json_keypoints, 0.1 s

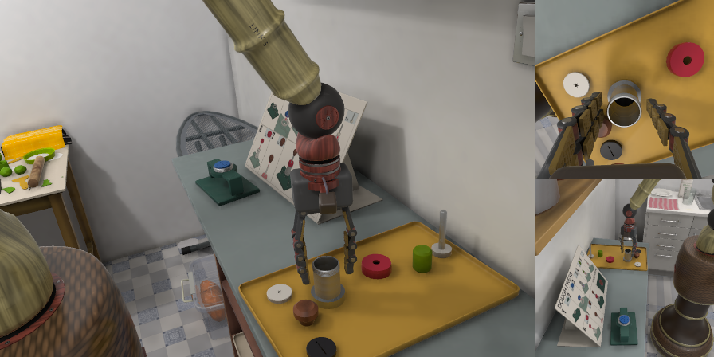R 530 -9 75, -1 0 -100, 96 -27 -1, 64. Camera 260 -627 574, 26 86 -43, 94 -34 -11
{"arm": {"points": [530.9, -8.5, 195.4, 489.7, 2.4, 75.6, 570.4, -20.4, 75.2]}}

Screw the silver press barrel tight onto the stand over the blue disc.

{"arm": {"points": [531.7, -8.8, 179.6, 504.3, -2.0, 59.8, 557.1, -16.8, 59.4]}}
